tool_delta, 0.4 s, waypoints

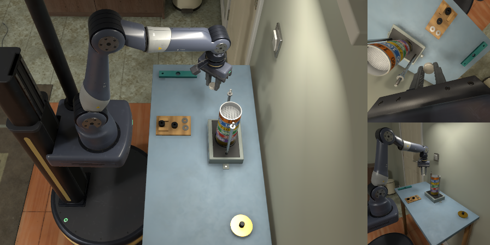R 112 1052 834, 1 100 1, -80 0 61, 26. Base. Camera 1284, 1 84 54, 100 -1 0

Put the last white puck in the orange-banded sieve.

R572472447500501500492 B500500500
